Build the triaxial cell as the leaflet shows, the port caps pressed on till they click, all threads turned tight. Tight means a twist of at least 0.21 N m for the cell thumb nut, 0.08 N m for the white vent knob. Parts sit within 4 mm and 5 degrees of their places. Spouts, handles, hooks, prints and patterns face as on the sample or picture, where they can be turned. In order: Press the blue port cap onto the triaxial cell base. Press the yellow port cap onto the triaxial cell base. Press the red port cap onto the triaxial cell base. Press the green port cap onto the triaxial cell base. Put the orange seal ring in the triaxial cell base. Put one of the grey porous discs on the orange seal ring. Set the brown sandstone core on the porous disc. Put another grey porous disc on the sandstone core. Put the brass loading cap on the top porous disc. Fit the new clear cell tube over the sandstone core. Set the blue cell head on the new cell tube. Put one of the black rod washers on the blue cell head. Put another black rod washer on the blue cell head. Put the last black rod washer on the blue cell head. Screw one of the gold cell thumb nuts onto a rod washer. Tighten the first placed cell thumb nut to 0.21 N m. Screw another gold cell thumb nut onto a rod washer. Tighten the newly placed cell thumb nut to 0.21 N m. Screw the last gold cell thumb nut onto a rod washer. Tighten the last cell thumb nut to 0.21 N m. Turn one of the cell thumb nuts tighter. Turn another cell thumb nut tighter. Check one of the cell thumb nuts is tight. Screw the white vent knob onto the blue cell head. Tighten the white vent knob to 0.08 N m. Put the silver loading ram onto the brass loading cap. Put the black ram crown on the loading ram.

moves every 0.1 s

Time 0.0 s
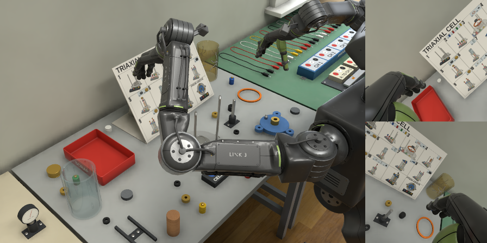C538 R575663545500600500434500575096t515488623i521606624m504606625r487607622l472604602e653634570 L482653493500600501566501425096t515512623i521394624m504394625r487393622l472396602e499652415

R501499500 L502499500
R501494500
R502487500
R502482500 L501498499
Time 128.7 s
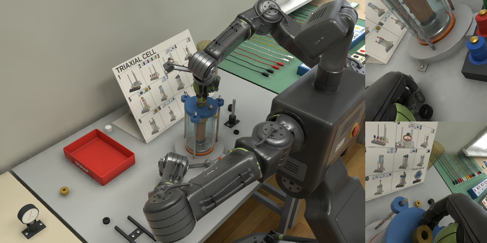C538 R514685513500600498517502599024t515526624i524565625m506565625r490543556l478542551e563624542 L495741473500600501515501401015t517475606i517432608m506457574r490460566l479461560e495662380

R502498500t500499500i500501500m500501500 Li501505500
Rt500497500i500503500m500503500 Li501505500
R501497500t500496500i500505500m500505500 Li500505500
R501496500t500491500i500512500m500511500r500499502l500499501 Lt500499500i500505500
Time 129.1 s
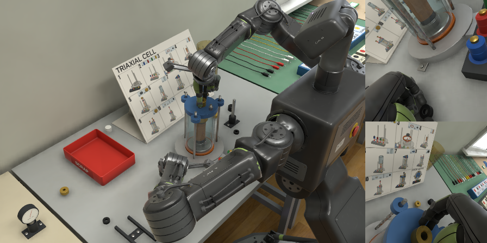C538 R514684513500600498517502599032t515522624i524569626m506569626r490543556l478542551e563623542 L495741473500600501515501401010t518472606i518437608m506457574r490460566l479461560e495662380

R502490500500499500500t500493500i500509500m500509500r500498506l501498505 Lt500501500i500501500
R506485501500498500500t500497500m500505500r500498504l500498504 Lt500498499i501502499m500500498r500500498l500500498
R521484503500493500500r500497504l501498504 Lt500497498i501503498m500500497r500500497l501500497
R537487507499488500500r500499505l501498503e525479521 Lm500500497
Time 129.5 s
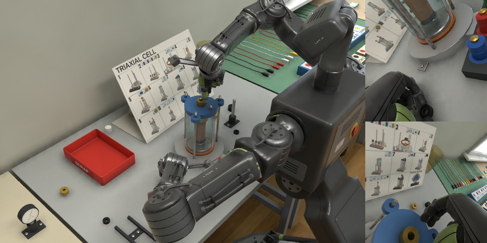C538 R520679514500600498509502600044t515517624i524577626m506576626r490540561l478539556e567620545 L495741473501600501515501401009t518470606i518438607m506457572r490460564l479461558e495662380

R547495510499483500500l501499503e531480528 Lt500496499i500505499m500500497r500500497l501499497
R549505512499481499500 Lm500500497r500500497
R543520515499479498500r500500502 Lm500500497l501500498
R534532518499478499500l500501501 Li501505498m500500497r500500497l500500498
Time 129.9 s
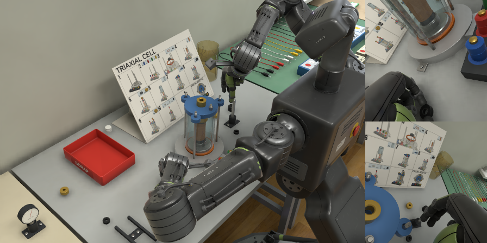C538 R539684520500600498479502598044t515517624i524577626m506576626r490540565l479538558e580616559 L495741473500600501515501401008t518470606i518438608m506457568r490460561l479460555e495662380

R525539520500478499500r500500501 L500497500
R519543520500479499500 L501494501m500500497r500499497l500500498
R514545520499481499500l500500501 L501488501
R511546520499482500500 L501480500m500500497r500499498l500499498
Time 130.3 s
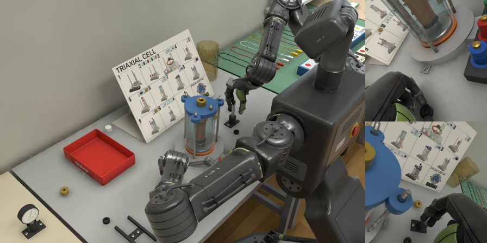C538 R546703529501600498450503587044t515517624i524577626m506576626r490540566l478539559e586626573 L495737473500600501515501401008t518470606i518438608m506457565r490459558l479460553e496662379

R509546520500482500500e515528523 L501468500
R508545520500482500500e518527521 L501456500
R508544519499482500500e522528521 L502449500m500498499r499499499l500499499
R508541517499484500500e522527519 L502448501
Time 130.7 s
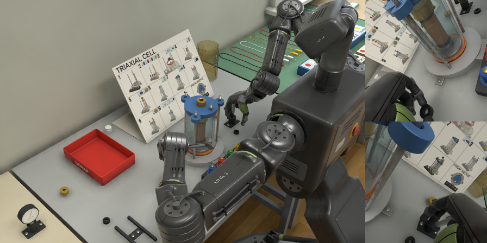C538 R549723538502600498429503570044t515517624i524577626m506576626r490540566l478539560e595639583 L495718473500600502515502401008t518470606i518438608m506455563r490458556l478459551e501662374

R507531511500490501500e513522512 L501448503
R506520505500496501500e505515506 L501448506
R504509501 L503452516
R502502501 L504458527
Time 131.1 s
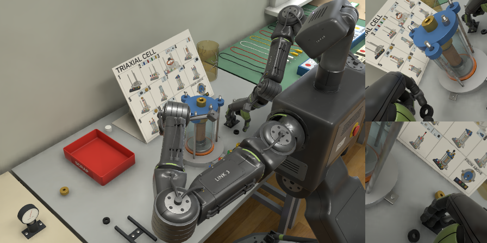C538 R551731540502600498424503565044t515517624i524577626m506576626r490540566l478539560e598646586 L496697478501600502514502401009t518470606i518438608m506455563r490458556l478458551e498659377

L505467538
L507476546
L508483550
L508486551
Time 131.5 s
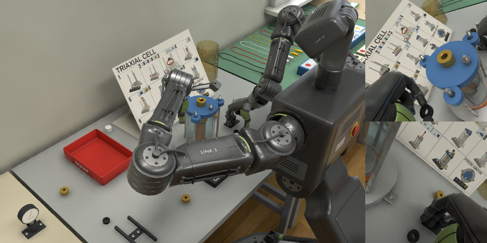C538 R551731540502600498424503565044t515517624i524577626m506576626r490540566l478539560e598646586 L498687498501600501514501401009t518470606i518438608m506455563r490458556l478458551e485646398

L508487550
L508487549
L508488548
L507489544
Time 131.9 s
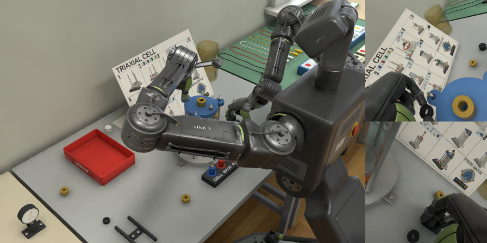C538 R551731540502600498424503565044t515517624i524577626m506576626r490540566l478539560e598646586 L501682520501600500514500401009t518470606i518438608m506455563r490458556l478458551e479638421

L505496530
L503503515
L501504505
hold
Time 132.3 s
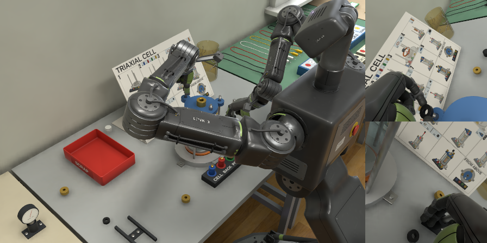C538 R551731540502600498424503565044t515517624i524577626m506576626r490540566l478539560e598646586 L501682527501600501515501401009t518470606i518438608m506455563r490458556l478458551e479637431

hold
hold
L501502500500499501500
L501506500
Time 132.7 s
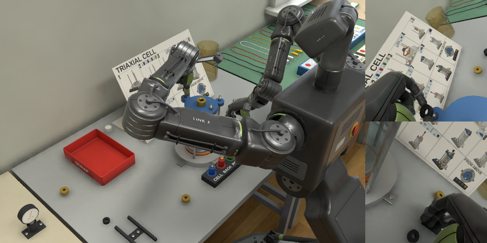C538 R551731540502600498424503565044t515517624i524577626m506576626r490540566l478539560e598646586 L501683527500600501515501401009t518470606i518438608m506455563r490458556l478458551e479637431

L501508499
L501508499
L501508499
L501508499
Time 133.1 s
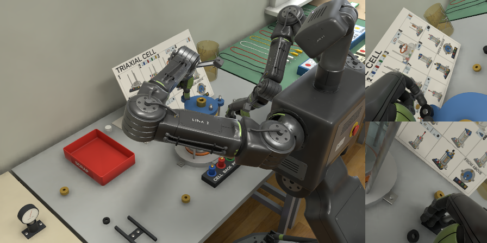C538 R551731540502600498424503565044t515517624i524577626m506576626r490540566l478539560e598646586 L501688526500600501515501401009t518470606i518438608m506455563r490458556l478458551e478639431

L501507500
L501506500
L501504499
hold
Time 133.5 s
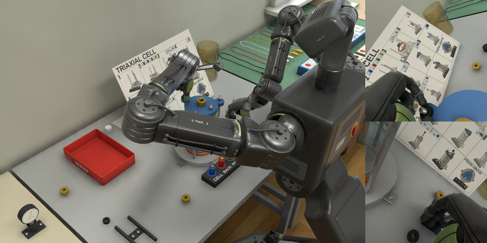C538 R551731540502600498424503565044t515517624i524577626m506576626r490540566l478539560e598646586 L501690527500600501515501401009t518470606i518437608m506455563r490458556l478458551e478640431

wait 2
Rt500497501i499504501m500496498
Rt500488501i497514501m499482487
Rt500478500i495519500m499469468
Rt500475498i494523497m500474458
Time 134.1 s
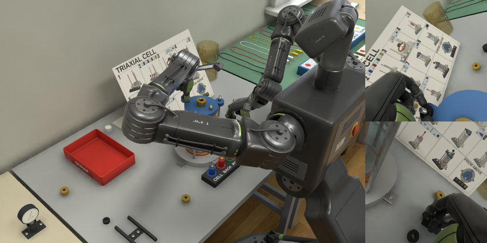C538 R551731540502600498424503565052t515506626i521590627m505557611r490540566l478539560e598646586 L501690527500600501515501401009t518470606i518437608m506455563r490458556l478458551e478640431

Rt500482497i494516497m501486467
Rm501499483
Rm500499492
Rm500500495
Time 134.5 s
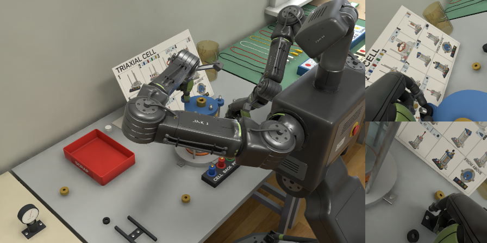C538 R551731540502600498424503565071t515489623i515606624m506544577r490540566l478539560e598646586 L501690527500600501515501401009t518470606i518437608m506455563r490458556l478458551e478640431

hold
Rt500514502i500493502 Lt500498499i501504498r500499500
Rt500517499i500489502 L501500500t500499500i500501500r500499500
R500500499t500516496i500488501 L501499500t500502500i500499500r500501500
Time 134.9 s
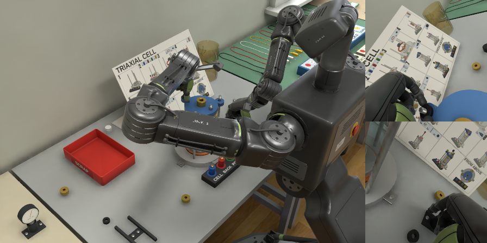C538 R551731540502600498424503565057t515499624i515599625m506544574r490540566l478539560e598646586 L501690527500600501515501401009t518470606i518437608m506455563r490457556l478458551e478640431

Rt500512489i500488495 L501498499t500504500i500496500r500501500
Rt501511485i500490491 L501495499t499507500i499493499m500500501r500501501l500500501
Rt502511487i501487483 L501488499t499507501i499492500m500501505r500501504l500501504
Rt501512492i501489486 L498484495t499503500i499496500m500502507l500501503
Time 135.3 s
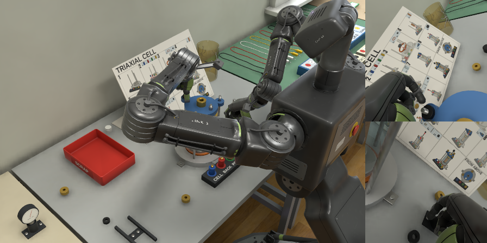C538 R550731540502600498424503565033t516515609i515582616m506544574r490540566l478539560e598646586 L501687526500600501515501401019t517476607i517431608m506455564r490459558l478459552e478639431

Rt501508497i501490492 L489488481m500502508r500501507l501502505
Rt500502499i499502501 L480496468m500500506l501500503e502505462
Rt500504499i500500499m500500498r500501498l501500498 L475508461m500500504r500500504l500500503
Rt500501500i501496499m500500501r500501500l501500500 L474518458r500500502l500500502
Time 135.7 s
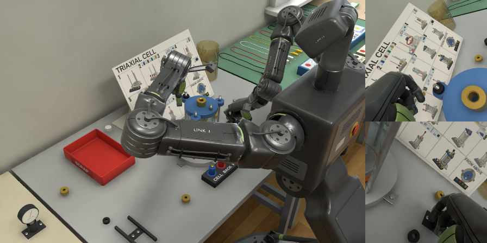C538 R550731540502600498424503565023t517522606i516577609m506544574r490540566l479539559e598646586 L494686515500600501515501401019t517477606i517429608m506456573r490460564l478460557e479642417

Ri500498498m500500501 L473522458r500500502
Rt500497501m500500501r500500501l500500501 L474521458m500500501
Rt500501499i500498499m500500499r500500499l500500499 L475521458l501500501
Rt500498500i500499500m500500499r500499500l500501500 L475521459
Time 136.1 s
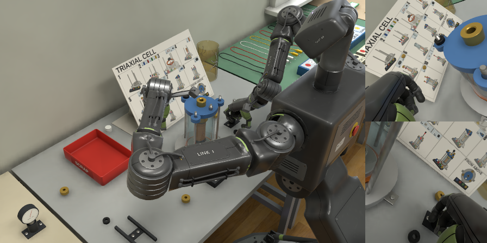C538 R550731540502600498424503565021t517522606i516574607m506544574r490541566l479539559e598646586 L482696496500600502516502401019t517477606i517429608m506457574r490460566l478460558e485652396

Rt500501499i500497499r500500499l500500499 L474520459
Rt500500501i500499501 L474520459l500501501
Rt500501500i500499500r499500500l500499500 L474520459
Rt500503500i500497500m500500498r500500499l500500499 L474520459
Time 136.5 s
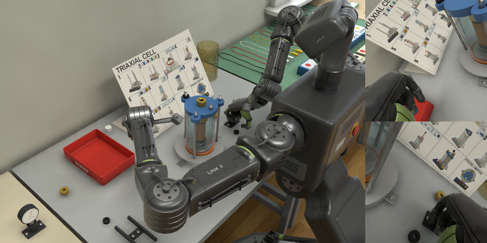C538 R550731540502600498424503565019t516523606i517572608m506544574r490540565l479539559e598646586 L470706477500600502516502401019t517477606i517429608m506457574r490460566l479461560e494659381

Rt500499500i500499500m500500501r500500501l500500501 L474520459
Rt500502499i500497499m500499500r500500499l500501500 L474521458
Rt500499500i500500501m500500502r500500501l500500501 L474521458
L474520459
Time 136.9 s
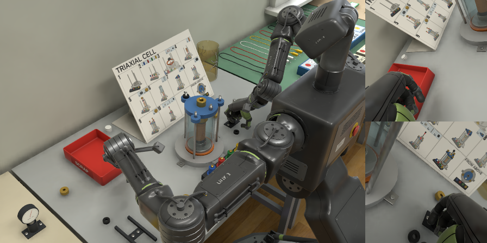C538 R550731540502600498424503565016t517525606i517569607m506543574r490540565l478539559e598646586 L458716458500600502516502401019t517477606i517429608m506457574r490460566l478461560e502661373

Ri500501501 L474520459
L474520459e505505496
Re500501500 L475519461499501500500e502505498
L479518467
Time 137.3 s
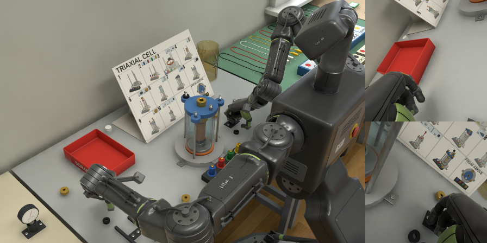C538 R550731540502600498424503565018t517524606i517570608m506544575r490540566l478539559e598647586 L447725440500600501516501401019t517477606i517429608m506457574r490460566l478461560e505663371

R501499501 L487516480500500500500
L495515491
L499506498
L501500500
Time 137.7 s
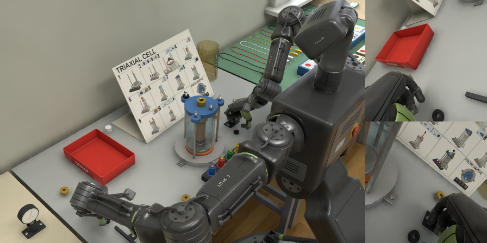C538 R550731540502600498424503565018t517524606i517570608m506544575r490540566l478539559e599647586 L443731434500600501516501401019t517477606i517429608m506457574r490460566l478461560e504662372

hold
hold
L501504500
L501510500
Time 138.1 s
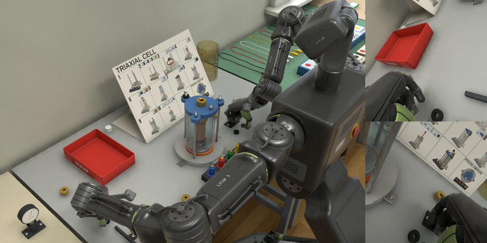C538 R550731540502600498424503565018t517524606i517570608m506544575r490540566l478539559e599647586 L443733434500600501516501401019t517477606i517429608m506457574r490460566l478461560e504662372

L502516500500500501500
L502519500
L501517500
L501511501
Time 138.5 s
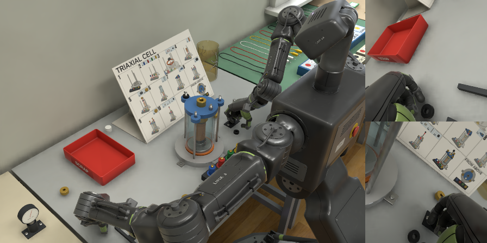C538 R550731540502600498424503565018t517524606i517570608m506544575r490540566l478539559e599647586 L443741434499600501516501401019t517477606i517429608m506457574r490460566l478461560e502663373

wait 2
L502500499
hold
Lt501495500i501504501
hold
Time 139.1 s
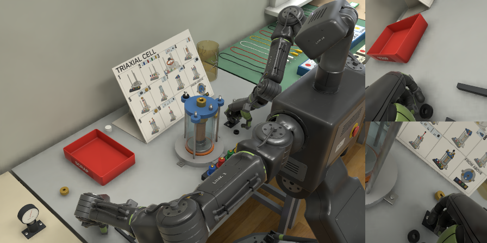C538 R550731540502600498424503565018t517524606i517570608m506544575r490540566l478539559e598647586 L443741434499600501516501401018t517476606i517430607m506457574r490460566l478461560e501663374

Li500504501
Lt500498500i500505500
hold
L501500499t500498500i501505500
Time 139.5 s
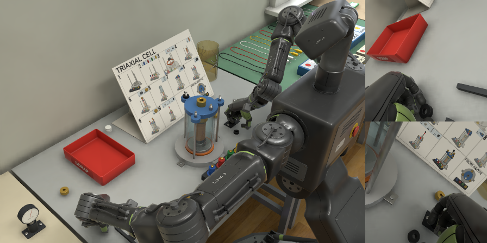C538 R550731540502600498424503565018t517524606i517570608m506544575r490540566l478539559e598647586 L443741434499600501516501401010t518471606i518436607m506457574r490460566l478461560e501663374

Lt499500500i500500501
Lt500500499i500501499m500500499r500500499l501500499
Lt500497498i500503498m500500497r500500497l501500497
hold
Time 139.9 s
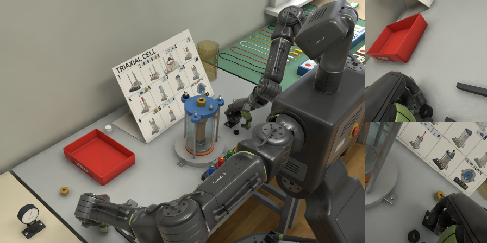C538 R550731540502600498424503565018t517524606i517570608m506544575r490540566l478539559e598647586 L443741434499600501516501401010t517471606i518437607m506457573r490460565l479461559e501663374

Li501504499m500500497r500500497l501500497
L501497500t500497500m500500497r500500497l501499497
L501494500m500500497
L501487501t500497499i500505499m500500497r500500497l500500498
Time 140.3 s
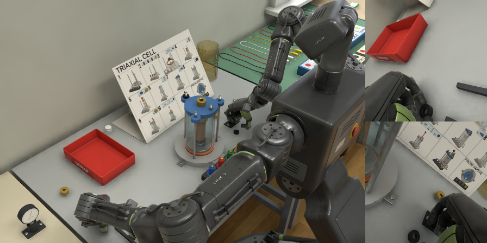C538 R550731540502600498424503565018t517524606i517570608m506544575r490540566l478539559e598647586 L443740434499600501516501401008t517470606i518437607m506456569r490460561l479460555e502663373

L503479503i500506499m500500497r500500497l500500498
L511470509500501500500
L520464518500502500500m500500497r500499497l500499498
L528465525500502500500
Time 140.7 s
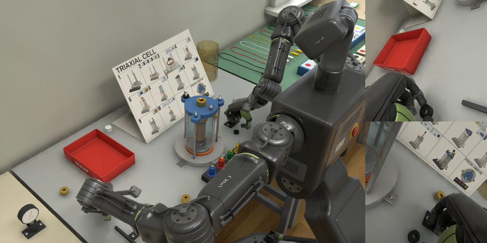C538 R550731540502600498424503565018t517524606i517570608m506544575r490540566l478539559e599647586 L447729438499600501515501401008t518470606i518437608m506456566r490460558l479460553e505662370

L533470530500502500500
L535473533500503500500m500499498r500499499l500499499
L535473533500503499500
L535473533500503499500
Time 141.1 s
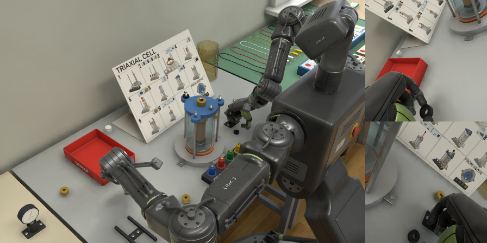C538 R550731540502600498424503565018t517524606i517570608m506544575r490540566l478539559e599647586 L461717452499600501511501401008t518470606i518438608m506456563r490459557l478459551e507662369

L535473533i501506497r499499499l500499500
L536473533500502500500
L536473533500503500500
L536474533500503499500
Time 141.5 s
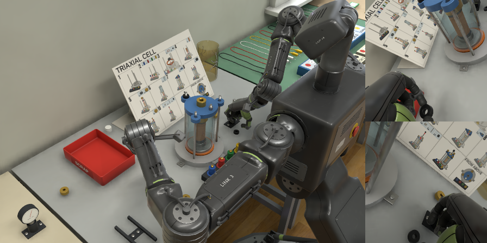C538 R550731540502600498424503565018t517524606i517570608m506544575r490540566l478539559e598647586 L477705467499600501506501400008t518470606i518438608m506455563r490458556l478458551e502661373

L535474533500503499500
Re500500500 L535473533500503500500e478488524
L536473533500503500500e477483529
L536473533e477481532
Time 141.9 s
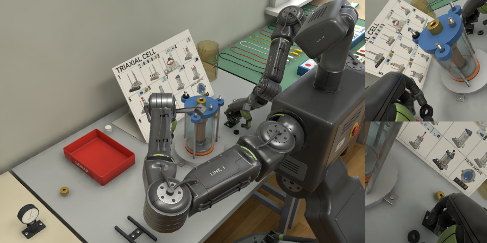C538 R550731540502600498424503565018t517524606i517570608m506544575r490540566l478539559e598647586 L492694482500600501502501400008t518470606i518438608m506455563r490458556l478458551e492656384

L536474533501502499500e479480535
L534474531501503499500
L532477528500503500500
L523487520
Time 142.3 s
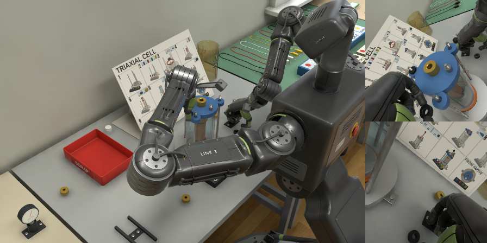C538 R550731540502600498424503565018t517524606i517570608m506544575r490540566l478539559e598647586 L506683496500600500498500400008t518470606i518438608m506455563r490458556l478458551e484646400

L514498512
hold
L502500500501501499500
hold
